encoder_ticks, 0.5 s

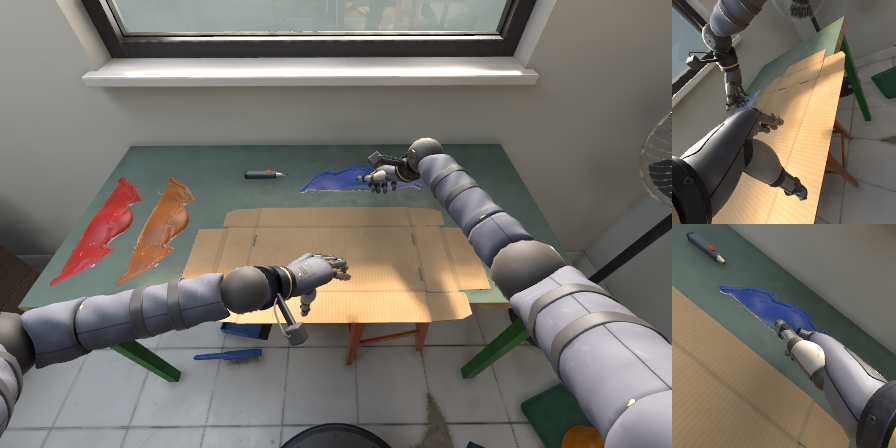R joints 56 11 -42 43 47 -59 8, 711 -118 822, -18 18 -97, 97 21 -14, 0, tips 65 96 80, 23 80 105, 5 85 111, -13 80 107, -32 71 93. L joints 43 42 -80 118 23 -43 37, 433 22 827, 14 -16 -98, -64 74 -21, 96, tips 15 12 123, 21 -106 124, 4 -107 125, -13 -107 122, -28 -104 102. Torso joints 714. Base. Head 0 50. Camera 127 0 1421, 64 0 -77, 0 -100 0
2686,2172,1571,2542,2585,1380,2143,0,65,96,80,23,80,105,5,85,111,-13,80,107,-32,71,93,2539,2526,1143,3386,2307,1557,2466,96,15,12,123,21,-106,124,4,-107,125,-13,-107,122,-28,-104,102,714,0,0,2048,2046,2618

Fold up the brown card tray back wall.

2668,2166,1574,2518,2582,1412,2131,0,65,96,80,23,80,105,5,85,112,-13,79,106,-32,68,91,2518,2513,1137,3345,2289,1591,2456,96,15,12,123,21,-106,124,4,-107,126,-13,-107,122,-28,-104,102,714,0,0,2048,2046,2618
